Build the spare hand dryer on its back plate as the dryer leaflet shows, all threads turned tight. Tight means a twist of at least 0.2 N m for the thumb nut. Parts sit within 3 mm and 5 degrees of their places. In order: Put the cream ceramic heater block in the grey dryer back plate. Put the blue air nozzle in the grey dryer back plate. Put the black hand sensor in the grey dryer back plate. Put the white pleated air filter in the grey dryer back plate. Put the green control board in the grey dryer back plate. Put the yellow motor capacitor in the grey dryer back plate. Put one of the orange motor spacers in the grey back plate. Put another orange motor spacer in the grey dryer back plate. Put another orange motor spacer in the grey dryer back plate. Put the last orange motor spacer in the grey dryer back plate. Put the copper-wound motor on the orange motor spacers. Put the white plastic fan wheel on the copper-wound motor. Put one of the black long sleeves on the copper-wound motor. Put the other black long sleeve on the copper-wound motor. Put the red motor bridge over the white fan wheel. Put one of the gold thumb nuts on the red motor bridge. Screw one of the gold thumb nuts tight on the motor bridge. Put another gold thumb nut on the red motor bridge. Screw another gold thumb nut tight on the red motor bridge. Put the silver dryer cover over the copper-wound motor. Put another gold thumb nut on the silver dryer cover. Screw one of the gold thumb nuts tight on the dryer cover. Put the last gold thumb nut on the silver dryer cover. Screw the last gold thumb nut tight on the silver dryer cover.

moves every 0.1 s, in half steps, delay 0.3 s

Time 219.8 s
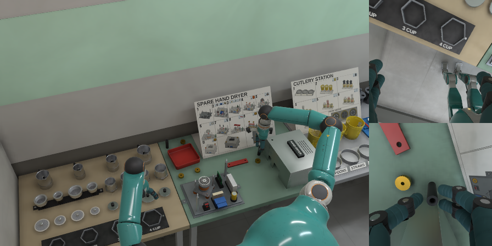C542 R594855592500600500503500600019t500482645i512518646m488518646e655782552 L454812474500600500579500561126t500575645i512426647m488426647e457781405

Rt500504500i500495500m500495500
Rt500504500i500495500m500495500
Rt500505500i500495500m500495500
Rt500499500i500495500m500498500
Rt500501499i500499499
Rt500505497i500497498m500496498
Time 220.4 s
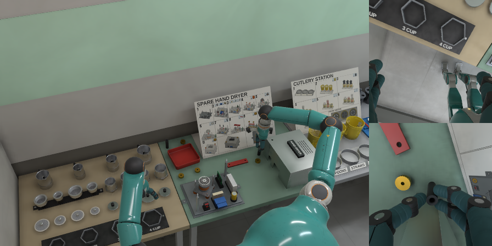C542 R594855592500600500503500600008t500486645i512511647m488512647e655782552 L454812474500600500579500561126t500575645i512426647m488426647e457781405

Rt500510496i500496497m500494497
Rt500508497
hold
Ri500495499m500494498
hold
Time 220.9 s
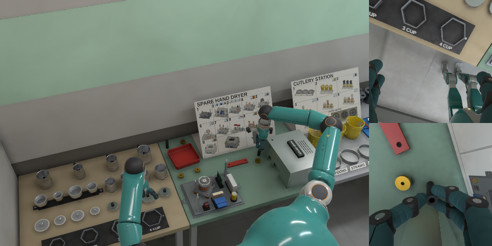C542 R594855593500600500503500600005t500488645i512509646m488511646e655782552 L454812474500600500579500561126t500575645i512426647m488426647e457781405

Rt500507497i500495498
R500496500
R500472500i500494497m500493497
R500442500t500508497
R501416498i500495498
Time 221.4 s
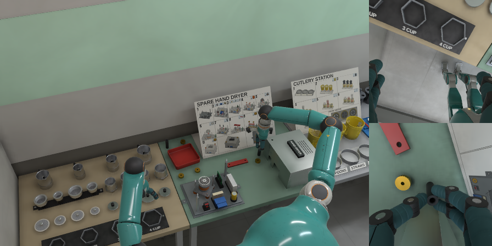C542 R594855592500600500503500600005t500488645i512509646m488511646e655782552 L454812474500600500579500561126t500575645i512426647m488426647e457781405

R497402495e495472491
R473412476499500498500e482470494
R448432454i500499500e470470498
R433452441e463470500
R424464433
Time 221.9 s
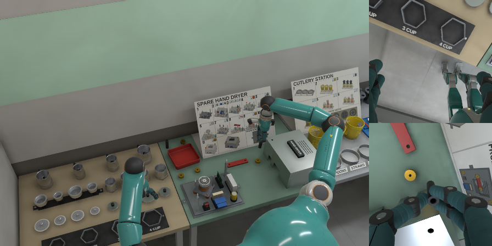C542 R594841592500600500504500600002t500489644i512507645m488511646e656778550 L454812474500600500579500561126t500575645i512426647m488426647e457781405

R421474430
R419480429500500500500
R419480431
R419480431e436470494
R419482431e433468489
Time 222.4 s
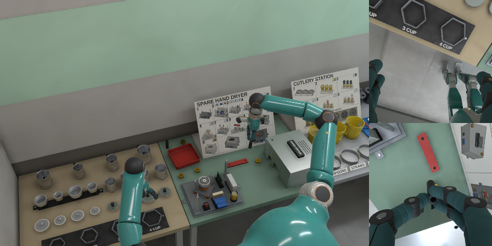C542 R576825576501600500503500600002t500490644i512506645m488512647e645770550 L454812474500600500579500561126t500575645i512426647m488426647e457781405

R419482431e430472488
R419484429e428478486
R421486428e425480483
R419494431t500506498i500501501m500491497e422484479
R422502432e423488477
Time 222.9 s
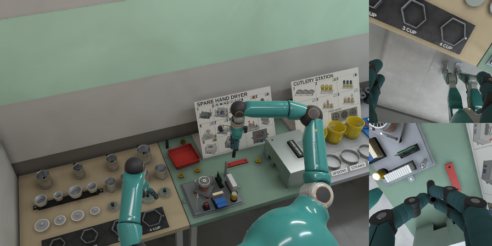C542 R553820557501600500504500600002t500490644i512506645m488512647e627763548 L454812474500600500579500561126t500575645i512426647m488426647e457781405

R440522448e440498483
R462532467
R481524484
hold
hold
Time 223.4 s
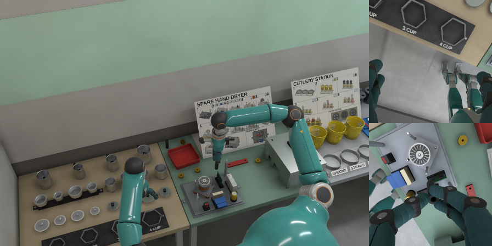C542 R532820539501600500504500600002t500490644i512507646m488512647e606759543 L453812474500600500579500561126t500575645i512426647m488426647e457781405

hold
R500502500500502500500
R500508500502502499500
R502512499506500500500
R502512499506500500500
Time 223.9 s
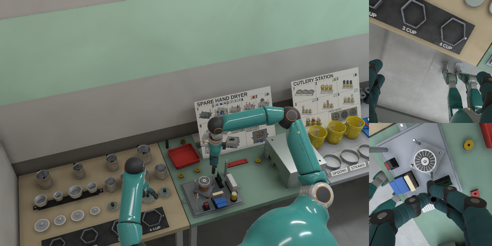C542 R530823537500600500504500600002t500490644i512507646m488512647e604760543 L454812474500600500579500561126t500575645i512426647m488426647e457781405

R502510499506500498500m500490496
R501510498506500498500
R499510498
R500512500502500499500
R502512499
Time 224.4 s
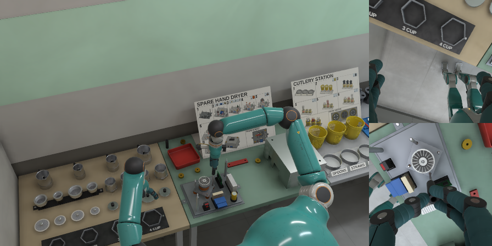C542 R530825537501600504504496600002t500490645i512507646m488512647e603760543 L454812474500600500579500561126t500575645i512426647m488426647e457781405

R500512500
R500510500
R500508500
hold
hold
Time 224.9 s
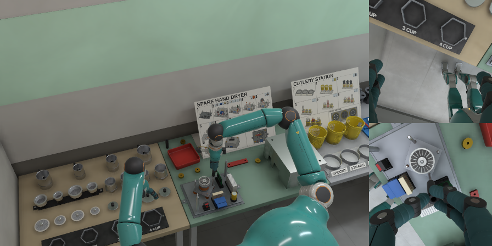C542 R530829537501600506504494600002t500490645i512507646m488512647e603760543 L454812474500600500579500561126t500575645i512426647m488426647e457781405

R500500500
hold
R500512500
R500534500t500505498m500489495
R498552501
R498558501e487516506
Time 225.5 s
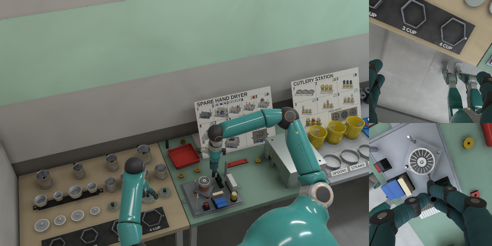C542 R530830537501600506504494600002t500490645i512507646m488512647e603761543 L454812474500600500579500561126t500575645i512426647m488426647e457781405

R500554500
R500544500
R500534500
R500524500
R502514499
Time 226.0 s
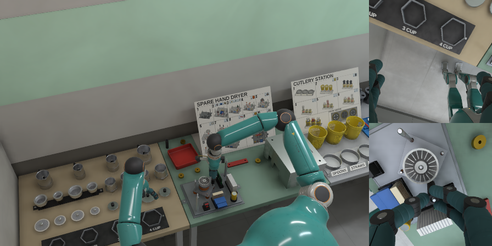C542 R530843537501600506504494600002t500490645i512506645m488511646e600765545 L453812474500600500579500561126t500575645i512426647m488426647e457782405

hold
hold
hold
R500500500500500500500
Ri500502501
hold
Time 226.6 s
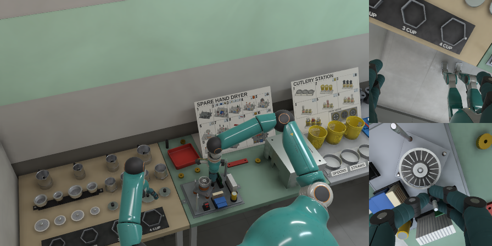C542 R530847537501600507504493600002t500490645i512506645m488511646e600767546 L454812474500600500579500561126t500575645i512426647m488426647e457782405

hold
R500500500
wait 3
Rt500504498m500493497
R500504500t500501499i500501500m500498499
R501508502t500499500m500501500
Rt500498500i500503500m500502500
Rt500496500i500504500m500503500
R502504499t500495500i500507501m500504500
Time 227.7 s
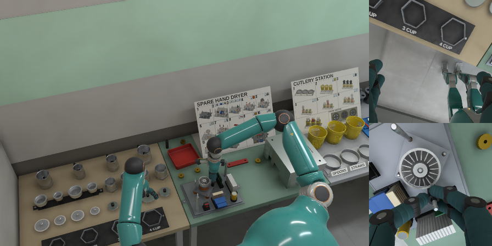C542 R530847537501600507504493600003t500489644i512507645m488512646e600767546 L454812474500600500579500561126t500575645i512426647m488426647e457782405

Rt500492501i500514502m500508500
Ri500515502m500508500
Ri500512501m500504500
Ri500503500m500500501
Rt500499500i500499500m500498500
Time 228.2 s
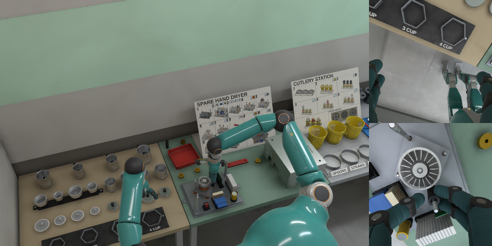C542 R530848537501600507504493600018t500482645i512516646m488519646e599767546 L453812474500600500579500561126t500575645i512426647m488426647e457782405

Ri500497500
R500494500
R500472500
R500448500
R500438500
R502444499
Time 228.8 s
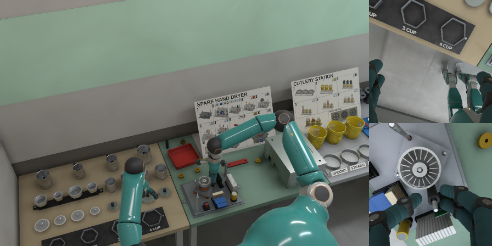C542 R530848537501600506504493600024t500479645i512521646m488520646e600767546 L454812474500600500579500561126t500575645i512426647m488426647e457782405

R500466500
R500490500
hold
hold
B501500500
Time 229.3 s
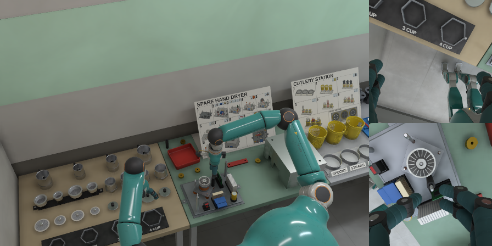C542 R530834537501600506505494600024t500479645i512520646m488520646e602763544 L454812474500600500579500561126t500575645i512426647m488426647e457782405

B509503502
B522509506
R493504504499500498500 B536515510
B546519513
B551520514
B552520514
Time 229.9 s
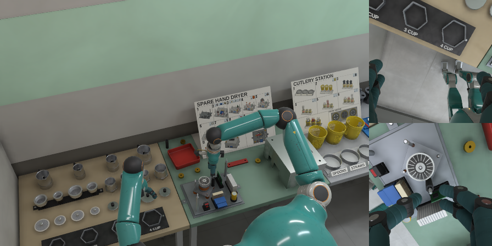C542 R527834538500600507504493600024t500479645i512520646m488520646e597763547 L451811475500600501579500562126t500575645i512426647m488426647e453782406

R502498499 B547519513
B538515511
B526510507
B511505503
hold
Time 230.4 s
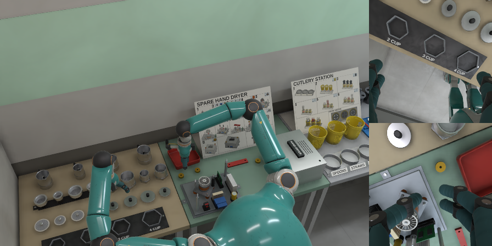C542 R495835550501600506498494600024t500479645i512520646m488520646e566763561 L422812482500600500575500566126t500575645i512426647m488426647e430782413

hold
hold
hold
hold
hold
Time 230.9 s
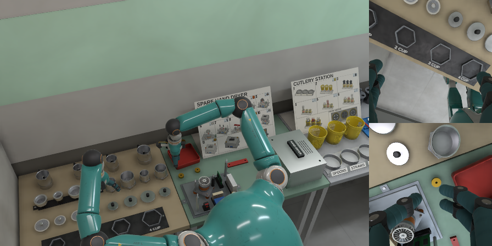C542 R487834551501600507497493600024t500479645i512520646m488520646e558763564 L415812483500600500574500567126t500575645i512426647m488426647e424782415

hold
R496504524501508502500m500499500
R488508549500518506500
R484514571501524510500
R482516586501530512500
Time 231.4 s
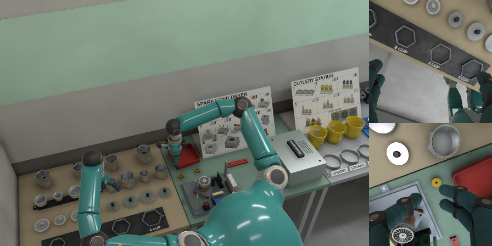C542 R487834552501600507497493600024t500479645i512520646m488520646e558763564 L415812483500600500574500567126t500575645i512426647m488426647e424782414

R480516594501534512500e506518513
R480518594503534512500
R479518591505532511500
R479522591505530511500
R478524589505522509500
